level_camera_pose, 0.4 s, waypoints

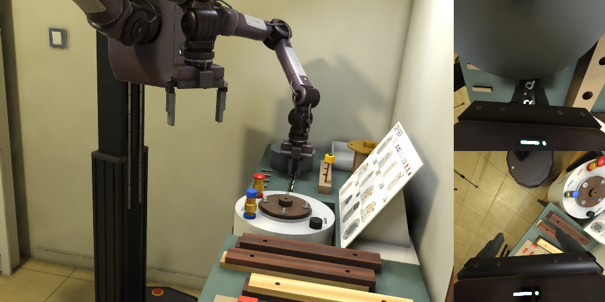R -54 272 1045, 0 100 -1, 88 1 48, 110. L 279 596 1576, 0 100 0, 98 0 -21, 19. Base. Camera 1430, 2 31 95, 100 -6 0
R487568511500600499588501548110 L570649644500600500598500479019 B500500500

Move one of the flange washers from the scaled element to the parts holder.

L570649644500600500598500479038
